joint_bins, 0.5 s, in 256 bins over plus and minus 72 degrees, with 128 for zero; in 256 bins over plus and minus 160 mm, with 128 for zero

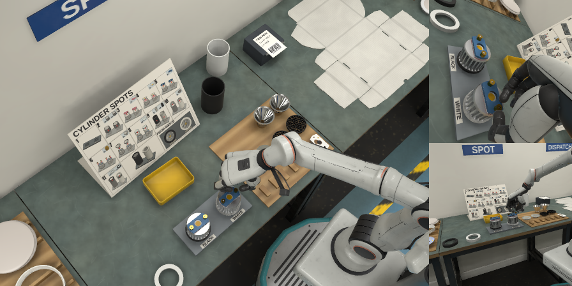R joints -9 -14 124 17 49 -65, 486 162 91, 0 -1 -100, 72 70 -1, 7, tips 24 46 155, 25 87 157, 9 61 105, -14 57 94, -31 55 85. Torso joints 325. Base. Camera 214 678 1566, 26 -36 -89, -76 -65 4

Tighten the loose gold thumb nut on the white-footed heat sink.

136 150 106 127 177 45 12 128 128 128 128 128 128 128 128 128 128 128 128 128 128 128 128 128 128 128
